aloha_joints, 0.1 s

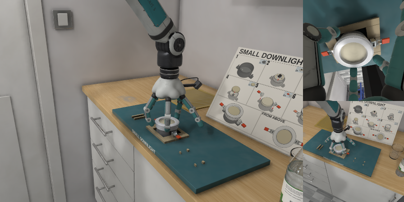R joints -17 54 84 0 41 168, 641 177 61, 0 0 -100, -88 -48 0, 88, tips 0 -52 146, 105 -34 135, 31 42 146, -31 43 147, -106 -34 135. Torso joints 851. Camera 305 -540 426, 34 87 -35, 93 -36 1
[-0.295, 0.948, 1.474, -0.002, 0.719, 2.936, 0.56, 0.000, -0.052, 0.146, 0.105, -0.034, 0.135, 0.031, 0.042, 0.146, -0.031, 0.043, 0.147, -0.106, -0.034, 0.135, 0.851]

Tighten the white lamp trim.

[-0.296, 0.945, 1.476, -0.003, 0.720, 2.868, 0.56, 0.000, -0.052, 0.146, 0.112, -0.037, 0.130, 0.031, 0.043, 0.146, -0.031, 0.043, 0.147, -0.112, -0.036, 0.130, 0.851]
